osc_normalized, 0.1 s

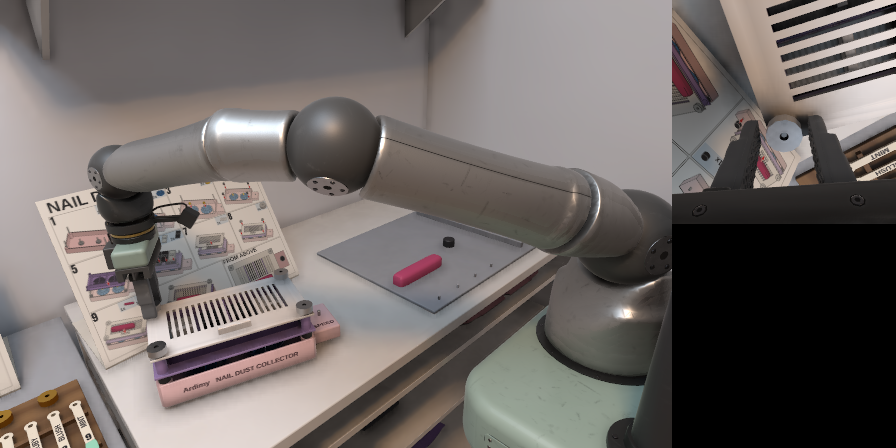R 568 427 106, -1 0 -100, -88 48 0, 36. Base. Camera -107 587 492, 71 -59 -39, -66 -75 -5

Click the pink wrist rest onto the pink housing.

[-0.010, -0.026, 0.075, 0.000, 0.000, 0.000, -0.01, 0.000, 0.000, 0.000]
